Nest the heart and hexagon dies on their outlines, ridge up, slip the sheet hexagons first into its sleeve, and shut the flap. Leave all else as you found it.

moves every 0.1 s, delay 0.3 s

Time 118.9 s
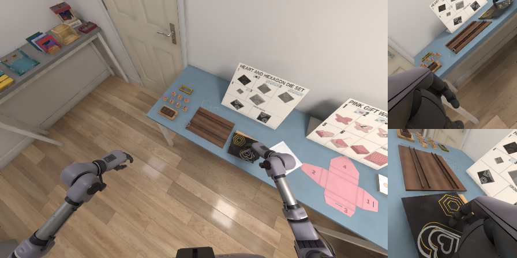C566 R582705295484599495476501597048t515503624i524588625m505543574r489540566l473538559e596645194 L408678274500600500440500420009t515471624i522437626m505457574r489460566l473463559e371618178 E497566

R500476500
R500485500
R500495500
hold
hold
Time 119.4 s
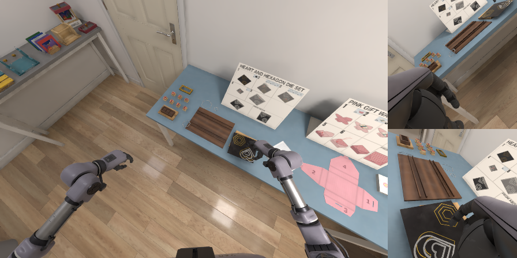C566 R582694295484599495476501597045t515505624i524588625m505543574r489540566l473538559e602641193 L408678274500600500440500420009t515471624i522437626m505457574r489460566l473463559e371618178 E497566

R499507502502499496500t500498500i500501500
R498514503504498491500i500502500
R496517504504498490500
R497517504504498490500
R500516503503498493500
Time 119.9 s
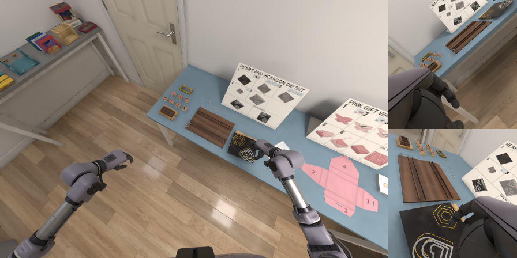C566 R582693295486599496475501597045t515505624i524588625m505543574r489540566l473538559e602641193 L408678275500600500440500420009t515471624i522437626m505457574r489460566l473463559e371618178 E497566

R500515500
R501509500
R500503500
hold
hold
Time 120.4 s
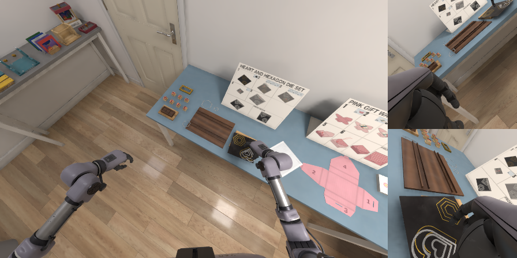C566 R581702297499600501472499596047t515504624i524589625m505543574r489540566l473538559e589648193 L408678274500600500440500420009t515471624i522437626m505457574r489460566l473463559e371618178 E497566

R500502500500501500500
R501505501
R501506501
R500505501
hold
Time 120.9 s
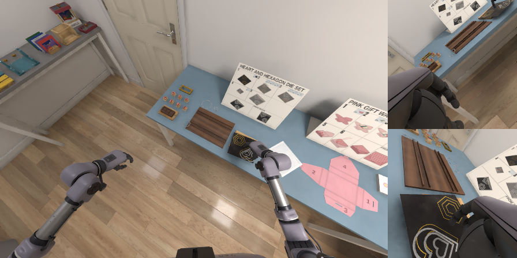C566 R581703297499600501472499596048t515504624i524589625m505543574r489540566l473538559e588649193 L408678274500600500440500420009t515471624i522437626m505457574r489460566l473463559e371618178 E497566

R499502501
R499502502
R499502502
R498502502
hold
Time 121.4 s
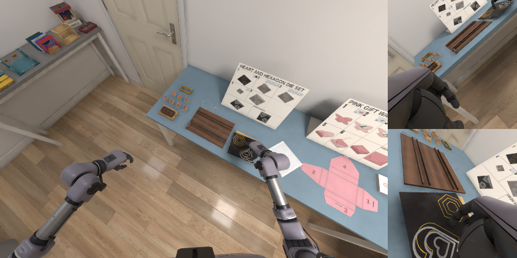C566 R581705297500600501473499596049t515502624i524589625m505543574r489540566l473538559e587649193 L408678274500600500440500420009t515471624i522437626m505457574r489460566l473463559e371618178 E497566

R498502502t501504501
hold
R498502502t501506501
R498502502i500500501
Rt501507501
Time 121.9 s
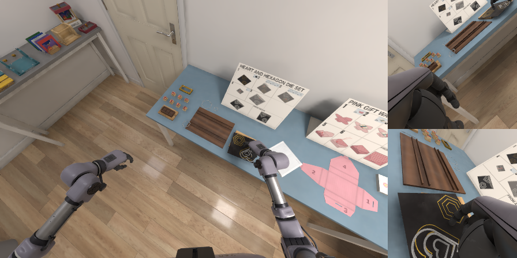C566 R581705299500600501473499596051t514500624i524589625m505543574r489540566l473538559e586650195 L408678274500600500440500420009t515471624i522437626m505457574r489460566l473463559e371618178 E497566

Rt501507500
Rt501503500i500497500
Rt500506501i499492500m500500498r500500498l500500498
Rt500510500i499488499m500500497r500500497
R500501499t500509500i499493499m500500497r500500497l500500497
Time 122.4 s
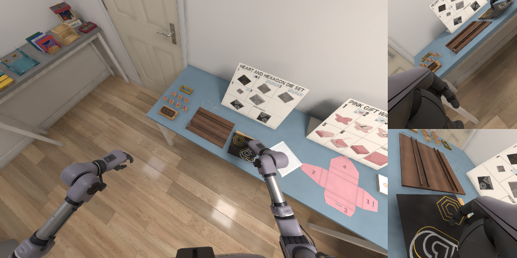C566 R581705299500600501473499596048t515503625i524589626m505543574r489540566l473538559e586650195 L408678275500600500440500420009t515471624i522437626m505457574r489460566l473463559e371618178 E497566

R500500498t500506500i500499500m500500497r500500497
R500497499t501500500i500507500m500500503r500500503l500500503
R501496498501502500500t500494500i501510500
R504497494501504500500t500493500
R503499493500504500500
